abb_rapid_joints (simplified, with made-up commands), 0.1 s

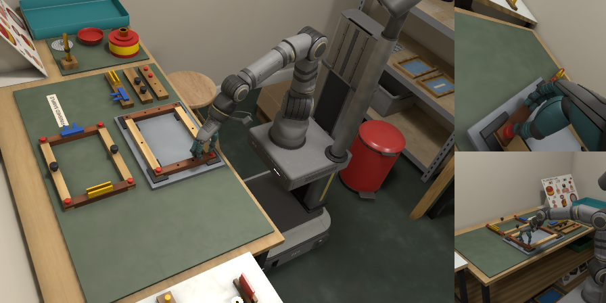R joints -55 -1 -45 107 2 38 -3, 491 93 67, -2 0 -100, 98 22 -2, 32, tips 14 17 105, 20 62 105, 6 63 105. Torso joints 327. Base. Camera 983 840 985, -43 -56 -71, -86 50 13
MoveAbsJ [-54.7,-1.0,-44.6,106.8,1.6,37.9,-3.5], v10, fine, tool0;
g_MoveTo 32.2;
Set_thumb [13.6,17.5,105.5];
Set_index [19.9,62.0,105.0];
Set_middle [5.8,62.6,105.1];
Set_torso [327.0];
Set_base [0.0,0.0,0.0];

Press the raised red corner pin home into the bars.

MoveAbsJ [-54.6,-2.2,-43.9,104.4,-0.2,40.4,-2.0], v100, fine, tool0;
g_MoveTo 33.8;
Set_thumb [13.6,15.5,105.4];
Set_index [19.9,61.8,105.0];
Set_middle [5.8,62.5,105.1];
Set_base [0.0,0.1,0.0];
